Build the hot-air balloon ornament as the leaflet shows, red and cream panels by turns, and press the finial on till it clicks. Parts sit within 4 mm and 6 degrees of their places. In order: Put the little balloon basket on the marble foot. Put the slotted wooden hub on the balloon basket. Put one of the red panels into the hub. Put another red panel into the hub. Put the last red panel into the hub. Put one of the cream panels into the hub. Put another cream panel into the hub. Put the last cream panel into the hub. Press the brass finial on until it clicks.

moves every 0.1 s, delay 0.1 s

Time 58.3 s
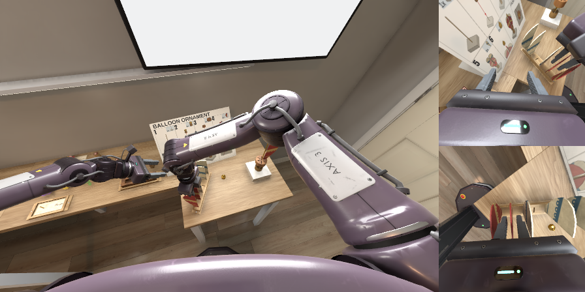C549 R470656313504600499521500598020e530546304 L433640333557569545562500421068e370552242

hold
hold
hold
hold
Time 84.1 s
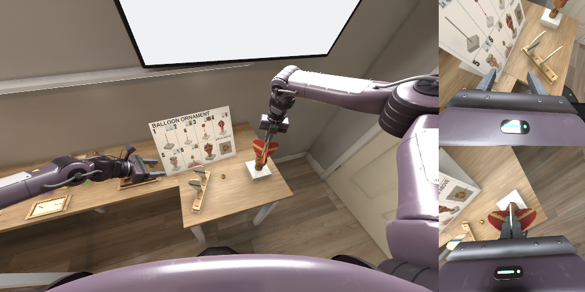C550 R555626363500600500597500477002e588536299 L433639333557569545562500421068e369551241

R500504499
R500504499
R501504499
hold
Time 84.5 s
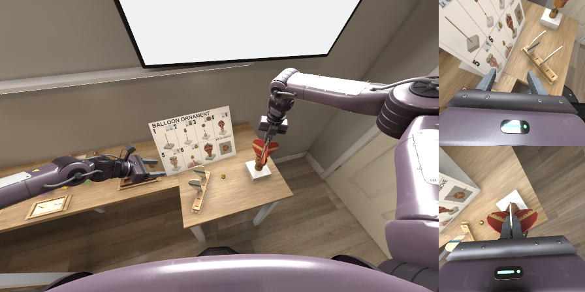C550 R555628363500600500597500477002e588537300 L433639333557569545562500421068e369551241

hold
hold
R501504498
R501508498
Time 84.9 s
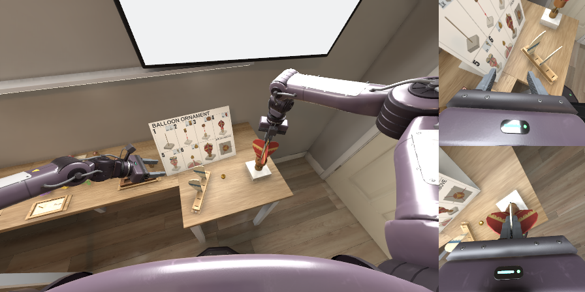C550 R555629363500600500597500477002e588538300 L433639333557569545562500421068e369551241

R501508499
R501505499500500500515
R500502499
hold
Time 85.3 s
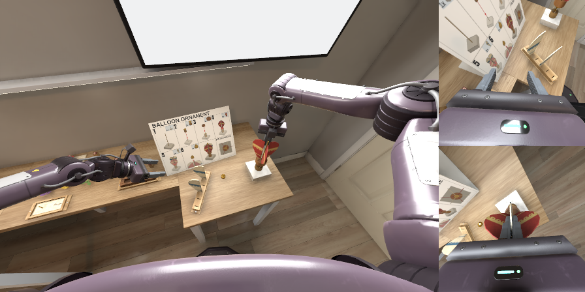C550 R555632363500600500597500477002e588539300 L433639333557569545562500421068e369551241

hold
hold
hold
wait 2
R501487499
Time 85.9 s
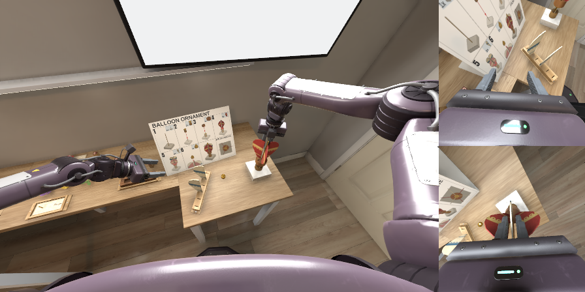C550 R555632363500600500597500477017e588539300 L433639333557569545562500421068e369551241

R501474500
R498462501501498500500e493478499
R491459501500494500503e486473500
R472474500500485500500e474481507
